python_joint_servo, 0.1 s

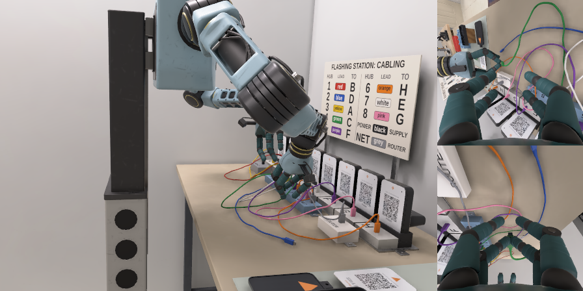R joints 21 58 -59 120 64 -59 -133, 323 -121 110, -1 45 -89, -100 -5 -1, 17, tips 19 -16 131, 19 17 131, -19 7 128, -19 -6 128. L joints 18 49 -50 124 72 -57 -40, 325 24 188, -2 -71 -70, 0 70 -71, 44, tips 18 30 131, 19 -30 131, -19 -30 131, -19 30 131. Torso joints 841. Base. Camera -68 -1040 407, 20 96 -18, 98 -20 3
right.servo_j([0.367, 1.007, -1.024, 2.101, 1.121, -1.033, -2.321])
right.gripper.move(0.017)
right.move_thumb(0.019, -0.016, 0.131)
right.move_index(0.019, 0.017, 0.131)
right.move_middle(-0.019, 0.007, 0.128)
right.move_ring(-0.019, -0.006, 0.128)
left.servo_j([0.307, 0.847, -0.877, 2.167, 1.253, -0.993, -0.707])
left.gripper.move(0.044)
left.move_thumb(0.018, 0.030, 0.131)
left.move_index(0.019, -0.030, 0.131)
left.move_middle(-0.019, -0.030, 0.131)
left.move_ring(-0.019, 0.030, 0.131)
torso.move(0.841)
base.move(0.000, 0.000, 0.000)

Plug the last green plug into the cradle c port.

right.servo_j([0.350, 0.943, -1.005, 2.036, 1.198, -0.937, -2.352])
right.move_index(0.019, 0.016, 0.132)
right.move_middle(-0.019, -0.008, 0.120)
right.move_ring(-0.019, 0.008, 0.120)
left.servo_j([0.325, 0.736, -0.939, 2.099, 1.150, -0.993, -0.671])
left.move_thumb(0.018, 0.031, 0.131)
left.move_middle(-0.019, -0.031, 0.131)
